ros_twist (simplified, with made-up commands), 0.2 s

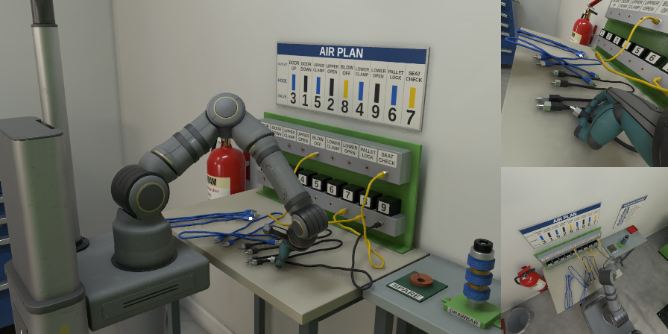R 360 -119 849, -25 28 -93, 74 67 1, 0, tips 15 33 89, 15 52 90, 5 37 55. Base. Camera -359 -955 1426, 58 76 -28, 80 -60 0

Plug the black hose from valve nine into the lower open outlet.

twist: {linear: {x: 0.000, y: 0.001, z: 0.014}, angular: {x: 0.00, y: 0.00, z: 0.00}}
gripper: {position: 0.000}
thumb: {thumb_x: 0.000, thumb_y: 0.000, thumb_z: 0.000}
index: {index_x: 0.000, index_y: 0.000, index_z: 0.000}
middle: {middle_x: 0.000, middle_y: 0.000, middle_z: -0.007}
cmd_vel: {linear: {x: 0.000, y: 0.000}, angular: {z: 0.00}}
